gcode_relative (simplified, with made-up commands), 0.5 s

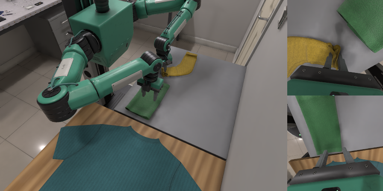R 470 -255 882, -1 0 -100, 100 0 -1, 50. L 412 57 775, 7 6 -100, -81 -58 -9, 19. Base. Camera 710 -770 1531, -31 58 -75, 89 47 0

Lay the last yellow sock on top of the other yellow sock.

T2 G91 G1 X0.6 Y0.3 Z0.2 A0.1 B0.0 C0.0 S9.8
